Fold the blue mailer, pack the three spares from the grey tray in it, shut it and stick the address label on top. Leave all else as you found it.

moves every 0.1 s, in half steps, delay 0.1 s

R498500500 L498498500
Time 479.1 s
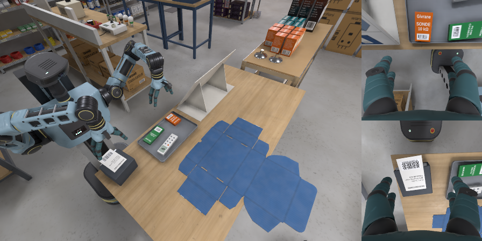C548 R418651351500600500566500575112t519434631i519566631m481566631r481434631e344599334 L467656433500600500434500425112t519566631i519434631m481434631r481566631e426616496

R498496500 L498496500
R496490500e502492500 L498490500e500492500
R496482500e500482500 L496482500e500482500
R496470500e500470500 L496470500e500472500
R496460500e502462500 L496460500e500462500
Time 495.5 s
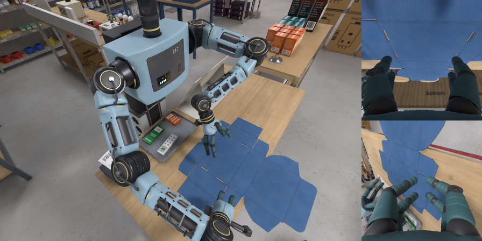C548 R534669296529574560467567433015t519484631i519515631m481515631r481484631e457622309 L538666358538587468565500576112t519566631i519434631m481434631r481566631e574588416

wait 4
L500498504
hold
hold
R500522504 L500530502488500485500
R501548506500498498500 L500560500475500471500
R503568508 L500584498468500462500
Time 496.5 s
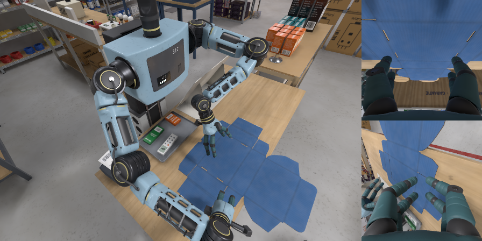C548 R534671296529574560467567433015t519484631i519515631m481515631r481484631e458622310 L539669358541584466564500576112t519566631i519434631m481434631r481566631e573591415

R503572508 L498586498466500462500
R503554508 L496576500475502471500
L496562502484502482500
R500510504 L496546502e481546504
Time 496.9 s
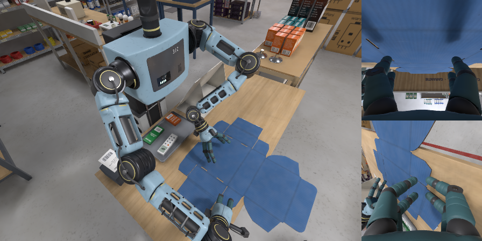C548 R535682297530574561468568434015t519484631i519515631m481515631r481484631e462622312 L539682357556569454564499577112t519566631i519434631m481434631r481566631e565603410

L498534504e491536511
L500520504e499522512
Le499514508
hold
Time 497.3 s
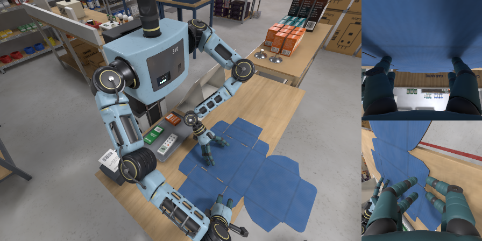C548 R535682297530574560468567433015t519484631i519515631m481515631r481484631e462622312 L539685357557566452564501577112t517566631i519434631m481434631r481566631e564607411

hold
Lt503499500
hold
hold
Lt504499501
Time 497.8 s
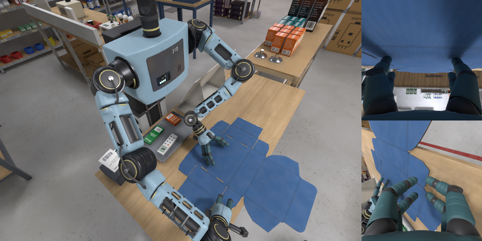C548 R535682297530574560468567433015t519484631i519515631m481515631r481484631e462622312 L539685357557566452564501577112t517566631i519434631m481434631r481566631e565607412

R502498502
Lt504499501
R504498502
Lt504499500
Lt505499500
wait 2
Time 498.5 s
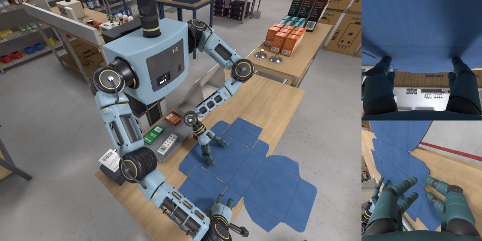C548 R535682297530574560468567433015t519484631i519515631m481515631r481484631e463622312 L539685357557566452564500577112t518566631i519434631m481434631r481566631e565607412

R502508502 L500516504
R504516504 L500520504
R505524507 Li500501501
R507524509 Lt505498501
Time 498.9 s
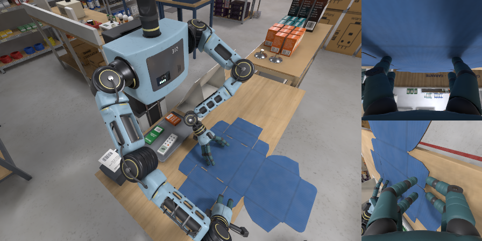C548 R536684297530574560468567433015t519484631i519515631m481515631r481484631e464622313 L539685357557566451565500576112t518567631i519434631m481434631r481566631e564607412

R511518513
R514510516
R512504515
R509502511500500498500
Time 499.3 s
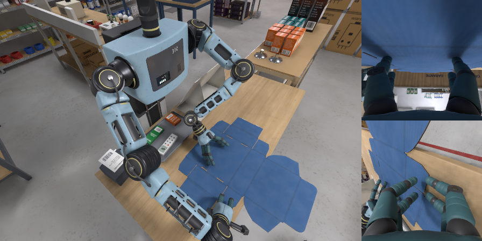C548 R537686299530574560468567433015t519484631i519515631m481515631r481484631e466622314 L539685357557566451565500576112t518567631i519434632m481434631r481566631e565607412

R503500508495498487500m500501500
R501498508489498475500 Lt505497501
R499496510484498466500
R497494512482500462500 Li500500499
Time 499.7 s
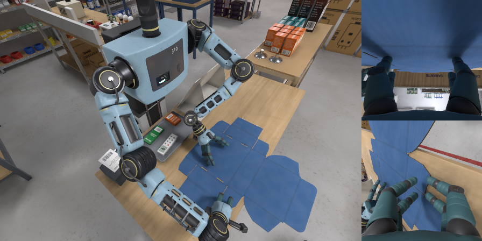C548 R537686299537574556475566429017t519484631i519518632m481514630r481484631e459627314 L539685357557566451565500576112t518567631i519434632m481434631r481566631e565607412

R497492512482504460500m500503501 Lt506496501
R496494514482508460500i500495499 L502520504
R496494514480510460500 Li500499500
R498494514482510462500i500493498m500504501
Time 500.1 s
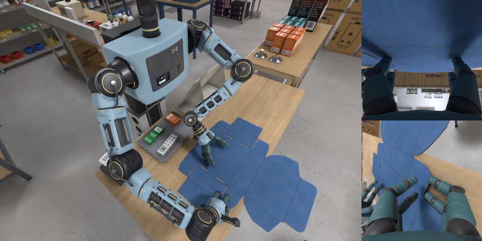C548 R536685300554570547486562423019t519484631i519520632m481514630r481484631e445633318 L539685357557566452565500576112t518567631i519434630m481434631r481566631e565607412

R499496512487508472500i500492498
R501498508i500491497 Lt505496501
Ri500490497m500504501
Lt505496501
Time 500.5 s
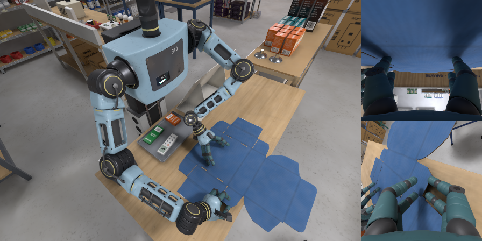C548 R536684301564566540490559420018t519484631i519518631m481515631r481484631e439636321 L539685357557566452565500576112t518566631i519434631m481434631r481566631e565607412

Ri500490498m500503502
hold
R503502506500500498500i500490498 Li500500501
R505502511500514498500m500504501 Lt506495502
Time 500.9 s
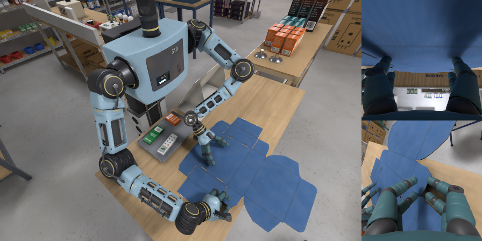C548 R536684301564565540490559420016t519484631i519517632m481515631r481484631e439636321 L539685357557566451565500576112t518566631i519434631m481434631r481566631e565607412

R509502513500528500500i500491497
R510502517500538500500i500491497e457514525
R510502519500544498500
R512502519500548498500
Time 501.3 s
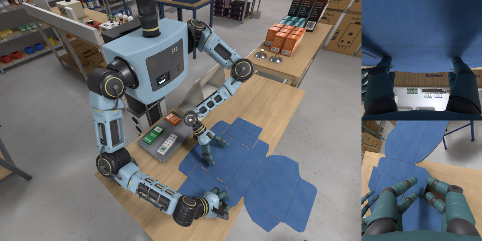C548 R537684302571566527475558423014t519484631i519515631m481515631r481484631e433638325 L539685357557566451565500576112t519566631i519434632m481434631r481566631e565607412

R512502517500550498500 Li500500499
R513500513504552500500
R511498509508556503500i500493497
R510496503521554508500
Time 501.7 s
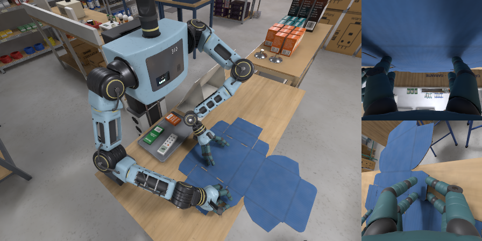C548 R538684303575566506454559434013t519484631i519514631m481516631r481484631e428641331 L539685357558566452565500576112t519567631i519434631m481434631r481566631e565607412

R506494497535550512500
R505494492545548515500i500496499 Li500501500
R505492489550542518500i500498500m500499500 Lt505495501
R507490491556526520500i500500501m500497499
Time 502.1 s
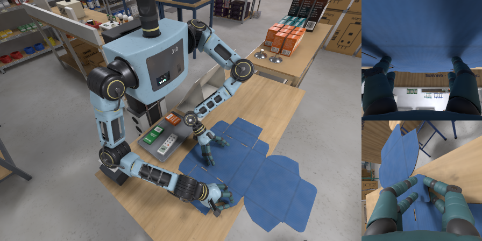C548 R539683302571571501435566463009t519484631i519510629m481519632r481484631e432643336 L539685357558566452564499577112t519566631i519433630m481434631r481566631e564607411

R511488493558506520500i500505502 Li500501501
R512488497553486516500i500505502m500495499 Li500502501
R512490499541472511500i500505501m500496499 Li500502502
R512492501526460505500m500495499
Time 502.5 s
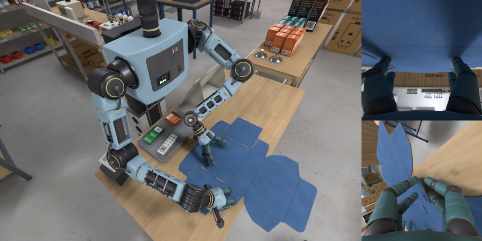C548 R541682301563574524429567481013t519484631i519514631m481517632r481484631e442641330 L539685357558566452564499577112t519566631i519433630m481434631r481566631e565607411

R512496501514454502500 Lt505495502
R512500501506450499500m500496498 Li500502501
R512502501502450496500
R512502501500448496500 Li500503501
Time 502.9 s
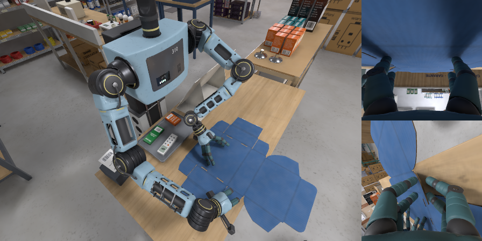C548 R542682302554572544436569467015t519484631i519515631m481515631r481484631e452636323 L539685357558566452565500576112t519566631i519433631m481434631r481566631e565607411

R512502501500448496500
R512502501500448496500
R514502502500452496500t500505500i500495500m500500501r500505500
R512502503500460498500m500501501
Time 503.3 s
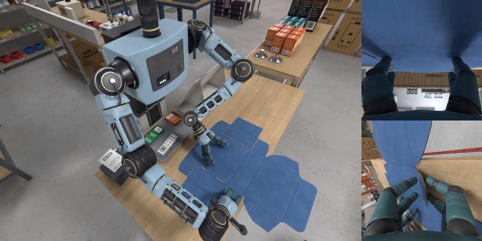C548 R544683302541570558450571451013t519485631i519515631m481515630r481485631e464628318 L539685357557566452565500576112t519566631i519434631m481434631r481566631e565607411

R508502503498472500500t500505500m500502501r500505500
R502502502496484500500t500505500i500501500m500501500r500505500
R502504502494492501500t500505500i500501500r500505500
R500506500t500505500r500505500
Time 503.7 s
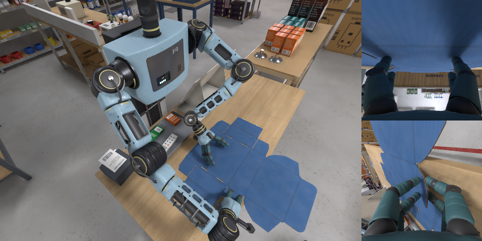C548 R544683303534571562457570444006t519492631i519514632m481516631r481491631e470623317 L539685357558566452565500576112t519566631i519434631m481434631r481566631e565607411

R500506500496498502500t500502499i500494498m500495498r500504498 Lt505494502
Rt500510494i500478490m500480491r500518490
Rt500520487i500464478m500465480r500531478
Rt500526480i500458466m500460469r500538466
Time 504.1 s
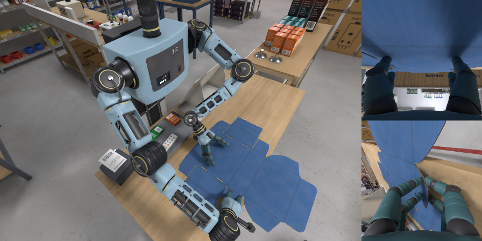C548 R544684303533572561457569442000t519496629i519510630m481511629r481496629e471623317 L539685357558566452564500576112t519566631i519433631m481434631r481566631e565607411

Rt500525482i500460467m500462471r500537467 Li500504502
hold
Rt500523483
R500500498496498498500
R494496501484496482500
R485490504469494466500
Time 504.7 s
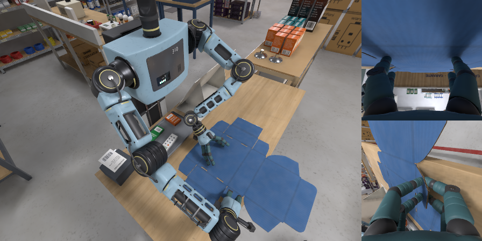C548 R544684303534572560459569440000t519497628i519510630m481510629r481497629e469624317 L539685357558566452564500576112t519566631i519433631m481434631r481566631e564607411

R479484510459490453500
R476482513454488447500 Li500505501
R474482517450484444500
R472482519450480444500t500522485i500459466r500536468
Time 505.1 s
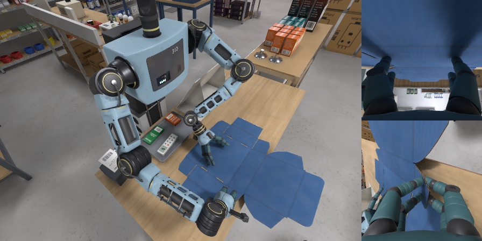C548 R542682304551573545480561423000t519498627i519510630m481509629r481496629e450635322 L539685357558566452564499576112t519566631i519433631m481434631r481566631e564607411

R472486517452476444500
R472492515456472445500
R475498511458468443500 Li500506502
R477502510460466443500t500520486i500458465r500539466 Li500506503
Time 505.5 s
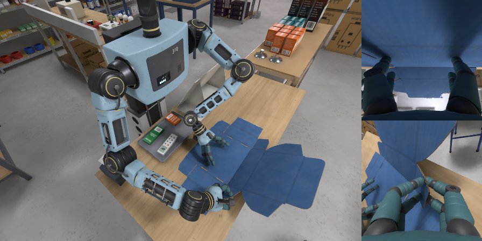C548 R539680307568564535506543410000t519499627i519511630m481507629r481494630e437640328 L539685357558566452564499576112t519566631i519433630m481434631r481566631e564607411

R477504506460464443500
R479504506460462445500
R484504502460460445500t499518488i500458465
R486504500460458447500 Lt504495501
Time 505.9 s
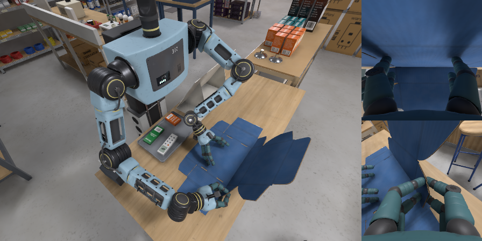C548 R536680308580547538533518407000t519500626i519511631m481507629r481494630e432642333 L539685357557566452565500576112t519566631i519433631m481434631r481566631e565607411

R490504499458458447500t499518489r500540464
R492502499457456451500m500466471r500541462 Li500507503
R496500498455454455500
R500498498454452457500
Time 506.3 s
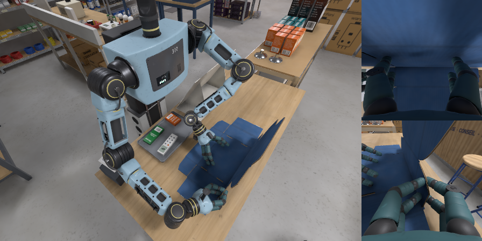C548 R535681308582532548554488417000t519500626i519511631m481507629r481494630e436642333 L539685357557566451565500576112t518566631i519433631m481434631r481566631e565607412

R502494500450452460500t500517490i500458464
R502492502446454464500 Lt505494502
R502490504443456466500
R501490506443460468500 Lt505494503
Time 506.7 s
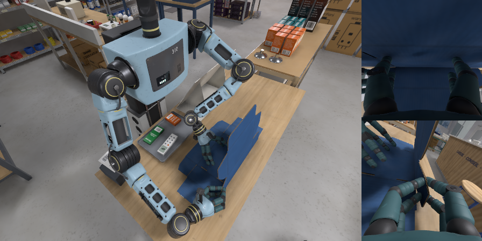C548 R534680309575527560565455439000t519499627i519511630m481508630r481495630e443640328 L539685357557566451565500576112t518567630i519434631m481434631r481566631e565607412

R499492510439466467500
R494494515437474465500i500458464m500464469 Li500506502
R492490517436480463500 Lt505493502
R490492517443484466500 Lt505493502
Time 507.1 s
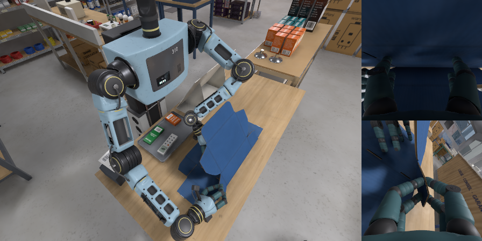C548 R533679311570532564561427470000t519499627i519510630m481508630r481496630e443639327 L539685357557566451565500576112t518567631i519434631m481434631r481566631e565607412

R497494508473496485500
R504498498507508509500 Li500507502
R511500489533518528500t500517491m500464468
R514500485546524537500
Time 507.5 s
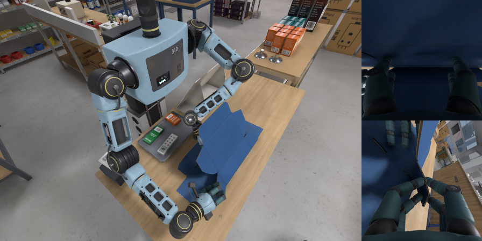C548 R533679311569533564560425474000t519498627i519510630m481509630r481496629e443639327 L538685357557566451565500576112t518566631i519433631m481434631r481566631e565607412

R512502485552530540500
R507502487550538540500i500459465m500463466r500538463
R505504490548544539500
R503504492546546539500
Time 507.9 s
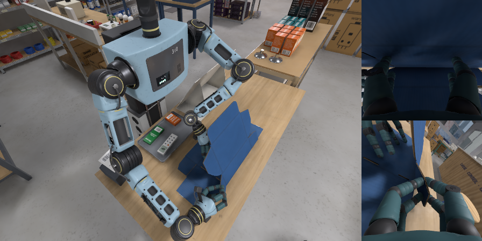C548 R534679309573529562567451445000t519498627i519510630m481509630r481497629e444639327 L538685357557566451565500576112t518566631i519433631m481434631r481566631e565607412

R500504496544548539500e455514527 Lt505493502
R500502498542550541500 Li500508503
R498500504538552542500
R495496510533554544500
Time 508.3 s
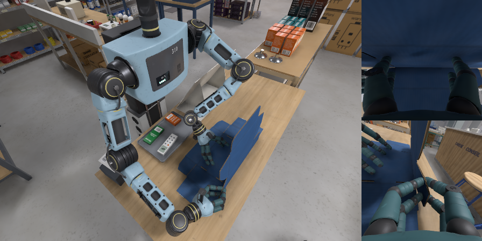C548 R534680308580531551557483420000t519498627i519510630m481509630r481496629e437642331 L538685357557566451565500576112t518566631i519433631m481434631r481566631e565607412

R492492515529554543500
R492488521529552543500t500516492m500462465
R493484531536546542500
R495482542540540541500t500512494i500466476m500469476r500532474
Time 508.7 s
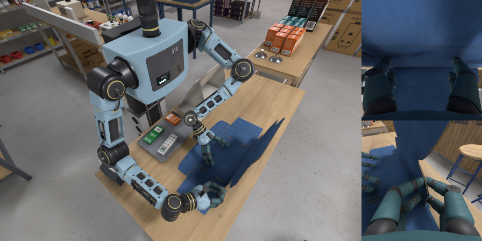C548 R533679311584542534532511406000t519498627i519510630m481508630r481496629e427643337 L539685357557566451565500576112t518566631i519433630m481434631r481566631e565607412

R501480546538534534500t500504498i500487494m500488494r500512493 Li500509504
R505482547533530530500t500500499i500501500m500502500r500499500
R507486543525528525500t500498499i500503500m500504501r500497500
R508488541522528523500t500501499i500501500m500501501r500501500
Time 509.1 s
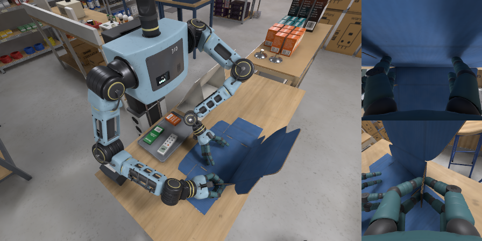C548 R533676317582551528511534407001t519495628i519512630m481511630r481493630e422643340 L538685357557566451565500576112t518566631i519433631m481434631r481566631e565607412

R512488538520528520500t500500499i500501500m500502500r500499499
R516486536520530518500t500490501i500509500m500509500r500489500
R520486534520534518500t500485502i500511501m500510500r500487501 Lt506493502
R525486533520536518500r500491501 Li500510503
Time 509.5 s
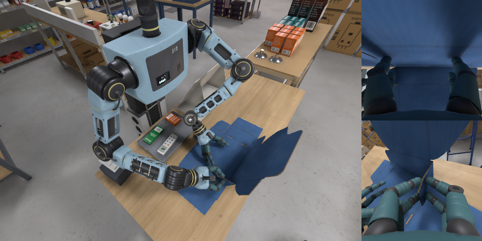C548 R535674323580557520491544411015t519487629i519519631m481518631r481486630e422644345 L538685357557566451565500576112t518566631i519433631m481434631r481566631e565607412

R531486532522540519500t500487502i500512500m500513499r500488501
R535488528526542519500i500505500m500511499
R541488527530548517500i500502500m500510499
R544490523536554518500t500494500i500503500m500510499r500492500
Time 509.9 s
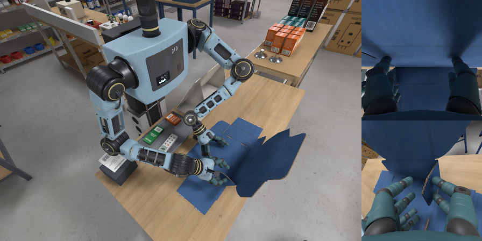C548 R539672328577563511467554423036t519475631i519528631m481531630r481476631e428647353 L539685357557566451565500576112t519566631i519433631m481434631r481566631e565607411

R544492517539556514500t500495500m500507500
R541494513539554512500i500503500m500501501
R534498506537550510500m500496501
R526500501536546506500m500494501e547498545 Li500511504
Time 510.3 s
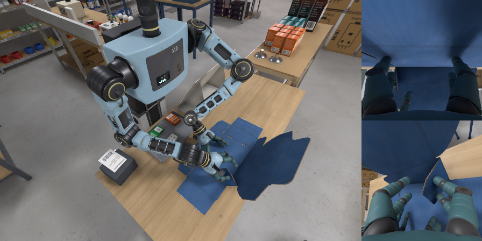C548 R546671330574567502443564449044t519470631i519530631m481537631r481470631e439648364 L539685357557566451565500576112t519566631i519433631m481434631r481566631e565607411

R521502496534542504500m500493501
R519502494534540502500i500499500m500494500
R519502492534540502500m500495500e530496517
R519502492534540502500m500496500e525498509
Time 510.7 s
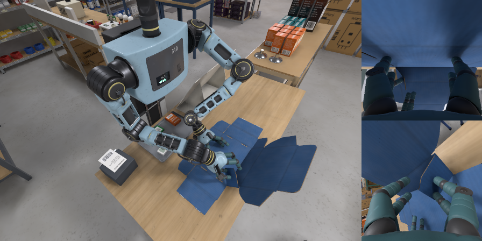C548 R549671329573568498433571477044t519470631i519530631m481531631r481470631e445647370 L539685357557566451565500576112t519566631i519433631m481434631r481566631e565607411

R519502492534540502500e519500496 Li500512504
R519502492534540502500e519498496
R519502492532540502500e517498490
R515502494528536503500e517498496
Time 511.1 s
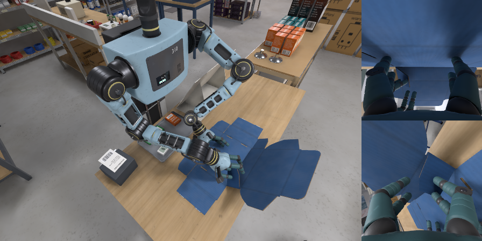C548 R552671328571570495430572506043t519470631i519530631m481529631r481470631e448647369 L539685357557566451565500576112t519566631i519433631m481434631r481566631e565607411

R504500498508512503500m500500499e504500496 Lt505494503
R491498505484482502500m500501500 Li500513504
R481496510464460502500
R477498512457454503500m500502500
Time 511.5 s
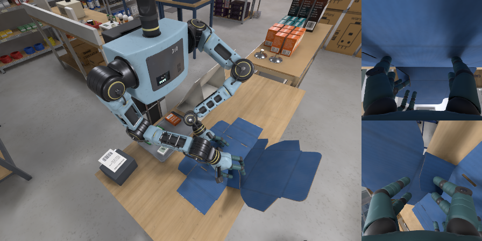C548 R551671328571571494429571502043t519470631i519530631m481529631r481470631e447648367 L538685357557566451565500576112t519566632i519434631m481434631r481566631e564607411

R483498510468464502500m500502500 Lt505493502
R491500505m500502500
Rm500502500 Lt505493501
R502500500498496500500
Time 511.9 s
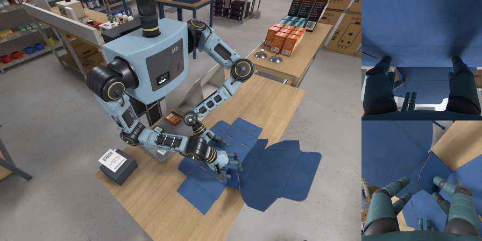C548 R549671329571571495430569481043t519470631i519530631m481530631r481470631e442648363 L538685357557566451565500576112t519566631i519434631m481434631r481566631e565607411

hold
hold
R492500503486484500500
R485498508470466501500 Lt505493502
